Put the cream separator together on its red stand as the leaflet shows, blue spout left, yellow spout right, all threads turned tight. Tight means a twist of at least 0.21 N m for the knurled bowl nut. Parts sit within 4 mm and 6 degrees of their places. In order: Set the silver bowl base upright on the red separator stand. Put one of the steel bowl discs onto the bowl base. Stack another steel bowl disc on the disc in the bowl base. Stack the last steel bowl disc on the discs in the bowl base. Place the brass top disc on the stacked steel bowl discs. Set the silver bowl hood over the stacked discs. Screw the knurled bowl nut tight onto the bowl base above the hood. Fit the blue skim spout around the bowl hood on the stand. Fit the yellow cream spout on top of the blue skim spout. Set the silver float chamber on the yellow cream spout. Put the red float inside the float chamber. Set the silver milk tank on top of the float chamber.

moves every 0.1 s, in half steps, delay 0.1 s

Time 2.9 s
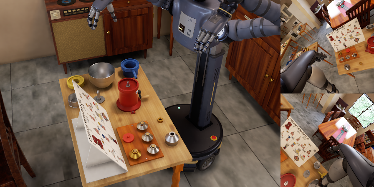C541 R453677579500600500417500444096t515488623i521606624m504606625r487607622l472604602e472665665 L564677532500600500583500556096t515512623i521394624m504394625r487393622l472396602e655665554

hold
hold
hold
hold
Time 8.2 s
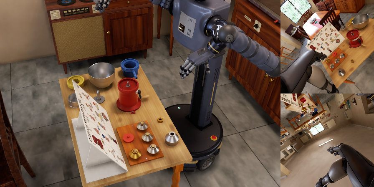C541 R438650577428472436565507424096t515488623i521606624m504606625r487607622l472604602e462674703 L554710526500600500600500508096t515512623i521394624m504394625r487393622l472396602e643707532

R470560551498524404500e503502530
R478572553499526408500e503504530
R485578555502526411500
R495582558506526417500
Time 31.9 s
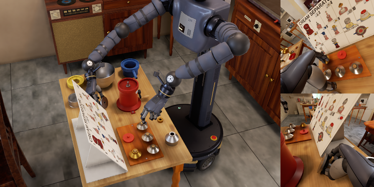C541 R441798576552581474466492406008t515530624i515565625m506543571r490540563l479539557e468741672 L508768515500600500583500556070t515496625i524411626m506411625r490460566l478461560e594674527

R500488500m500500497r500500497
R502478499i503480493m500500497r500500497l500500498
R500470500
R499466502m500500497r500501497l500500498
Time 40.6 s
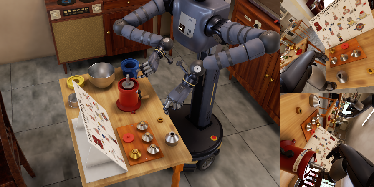C541 R493754583415550485514495401025t515519624i515574625m506544574r490540564l479539559e467730662 L534753516499600500583500556070t515496625i524411626m506411625r490460566l478461560e630676531

R465472500503502447500 L517490501
R458480500503504447500 L509494501
R456484499501504448500 L504498501
R456486499501502448500
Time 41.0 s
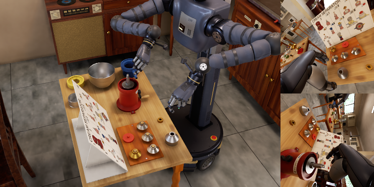C541 R487748584441580488509492401025t515519624i515574625m506544574r490540566l479539559e462729673 L538751516500600500583500556070t515496625i524411626m506411625r490460566l478461560e636678533

R456490501502502445500
R456494501502502445500
R454494500501502448500
R454496500501502448500
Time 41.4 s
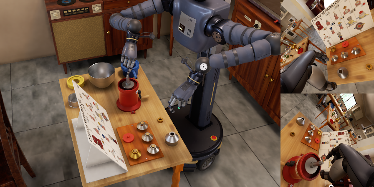C541 R478747584479597490503491400025t515519624i515574625m506544574r490540566l479539559e461730682 L539751516500600500583500556070t515496625i524411626m506411625r490460566l478461560e636679533

R454500500501502448500
R454500500501502448500
R456502499503502447500
R456504499503502447500
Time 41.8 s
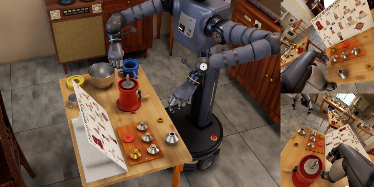C541 R469746583519598491498491400025t515519624i515574625m506544574r490540566l479539559e461732685 L539751516500600500583500556070t515496625i524411626m506411625r490460566l478461560e636679533

R456508499501502448500
R456510499501502448500
R456512499503502447500
R456514499503504449500
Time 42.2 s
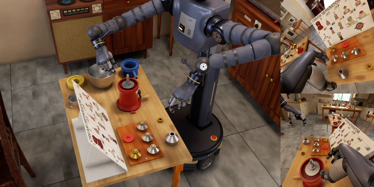C541 R461747583556582492494494400025t515519624i515574625m506544574r490540566l479539559e463735680 L539751516500600500583500556070t515496625i524411626m506411625r490460566l478461560e636679533

R462514499502504453500
R470516499502502460500
R481514500502500472500
R490510501499500484500
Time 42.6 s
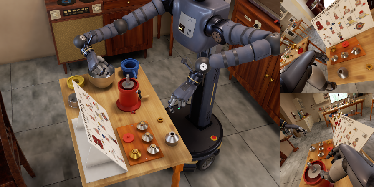C541 R453749583582557492491499400025t515519624i515574625m506544574r490540566l479539559e465734670 L539751516500600500583500556070t515496625i524411626m506411625r490460566l478461560e636678533

R496506501500502492500
hold
hold
hold
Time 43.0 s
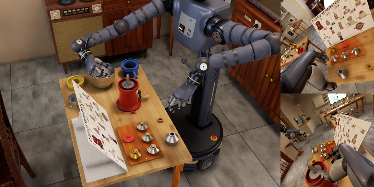C541 R452750583587549491490500401025t515519624i515574625m506544574r490540566l479539559e466734668 L539751516500600500583500556070t515496625i524411626m506411625r490460566l478461560e636678533

hold
hold
R498500501
hold
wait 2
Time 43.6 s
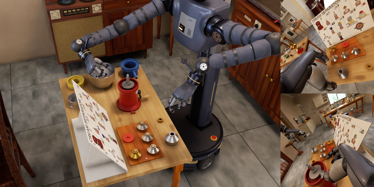C541 R452751583586550491490500401025t515519624i515574625m506544574r490540566l479539559e466734668 L539751516500600500583500556070t515496625i524411626m506411625r490460566l478461560e636678533

hold
R500500500 L503500497500498500500
L508500491501496502500
L512502486501492502500
L517506480501490502500
L518510478503488503500e523534501
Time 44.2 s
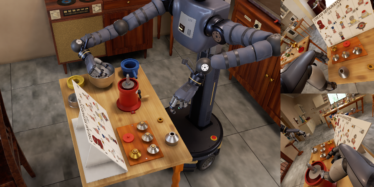C541 R452751583586550491490500401025t515519624i515574625m506544574r490540566l479539559e466734668 L540751514499600501581501559070t515496625i524411626m506411625r490460566l478461560e638680533

L520512475503486503500e523542501
L520518475505486503500e523546501
L515524481506486505500e516554499
L509528487507486504500e514560498
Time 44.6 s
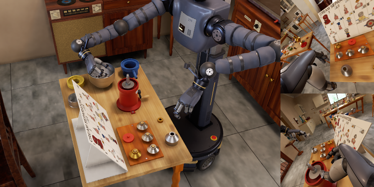C541 R452751583586550491490500401025t515519624i515574625m506544574r490540566l479539559e466734668 L544754509496600503574501567070t515496625i524411626m506411625r490460566l478461560e643689533

L501532491507488504500e507568496
L489536497509492503500
L476536505509494503500
L467538514509496501500e473566487
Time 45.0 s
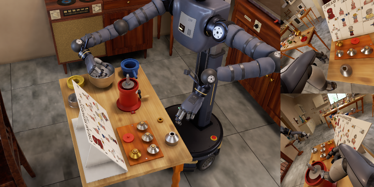C541 R452750583586550491490500401025t515519624i515574625m506544574r490540566l479539559e466733668 L544761507492599509568499573070t515496625i524411626m506411625r490460566l478461560e644704532

L453532523507500502500e464560486
L440524529504504501500e449558482
L433522533504506499500e442552482
L430514536500510500500e434540483
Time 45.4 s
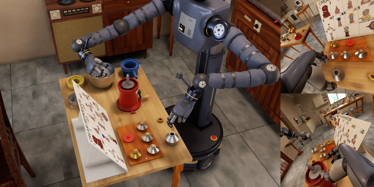C541 R452751583586550491490500401025t515519624i515574625m506544574r490540566l479539559e466734668 L534768512491598515568495573070t515496625i524411626m506411625r490460566l478461560e636718529

L428506539498512499500e430532484
L429498541495512497500e424520484
L433492539493512496500e426508485
L438488536491512497500e429500488
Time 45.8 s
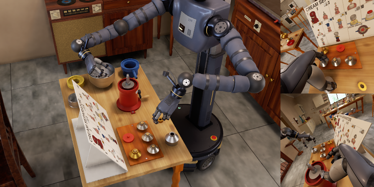C541 R452751583586550491490500401025t515519624i515574625m506544574r490540566l479539559e466734668 L518770520494599515574495567070t515496625i524411626m506411625r490460566l478461560e620725525

R500500500 L443486532489512497500e436494490
L451484530489510497500e443492492
L460484525489508497500e450488494
L468486518491508497500e459486496
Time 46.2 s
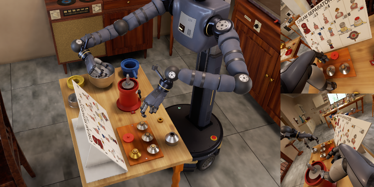C541 R452751583586550491490500401025t515519624i515574625m506544574r490540566l479539559e466734668 L505767527498600507580498561070t515496625i524411626m506411625r490460566l478461560e606724523

L475488514493506498500e468488497
L484492509494504500500e477490499
L491494505496502499500
hold
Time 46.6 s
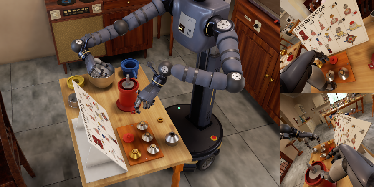C541 R452751583586550491490500401025t515519624i515574625m506544574r490540566l479539559e466734668 L499765530500600500582500557070t515496625i524411626m506411625r490460566l478461560e598722522

L501500502
hold
hold
L500510500
L498524501
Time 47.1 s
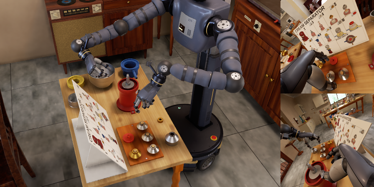C541 R452751583586550491490500401025t515519624i515574625m506544574r490540566l479539559e466734668 L499764531500600500582500557070t515496625i524411626m506411625r490460566l478461560e598722522

L494546500
L492564500
L492570500
L492566500
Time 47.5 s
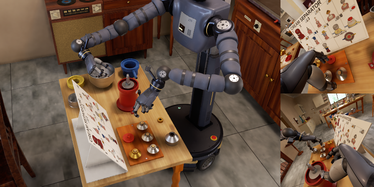C541 R452751583586550491490500401025t515519624i515574625m506544574r490540566l479539559e466734668 L498774531500600500582500557070t515496625i524411626m506411625r490460566l478461560e597726523

L494550502
L498532501
L500514500
hold
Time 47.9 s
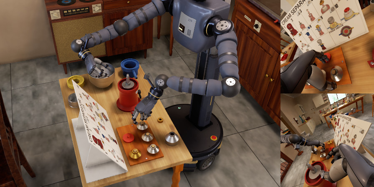C541 R452751583586550491490500401025t515519624i515574625m506544574r490540566l479539559e466734668 L496785531500600500582500557070t515496625i524411626m506411625r490460566l478461560e596731525

hold
hold
hold
L499498498
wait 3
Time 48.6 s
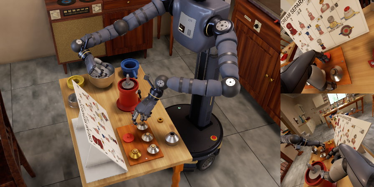C541 R452751583586550491490500401025t515519624i515574625m506544574r490540566l479539559e466734668 L496785531500600500582500557070t515496625i524411626m506411625r490460566l478461560e596731525

L499512502
L499526502
L500540500
L500548500e497512505
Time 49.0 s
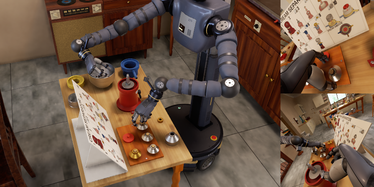C541 R452751583586550491490500401025t515519624i515574625m506544574r490540566l479539559e466734668 L496789531500600500582500557070t515496625i524411626m506411625r490460566l478461560e595732525

L501542502
L501532502
L502518499
hold
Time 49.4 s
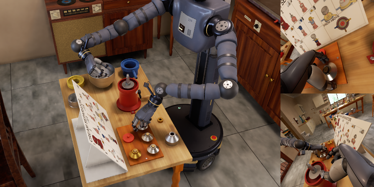C541 R452751583586550491490500401025t515519624i515574625m506544574r490540566l479539559e466734668 L496798531500600500582500557070t515496625i524411626m506411625r490460566l478461560e595735527

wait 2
Rt500499500i500502501m500500501
Rt500493502i501510502m499501512
Rt500482502i503520502m498513534
Rt500474499i507525499m499542547
